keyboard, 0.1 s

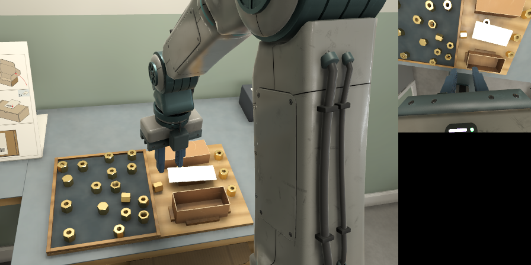R -15 538 527, 0 100 0, 89 0 46, 31. Base. Camera 1509, 6 65 76, 100 -9 0

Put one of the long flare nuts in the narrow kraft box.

> a13 f17 w3 q2
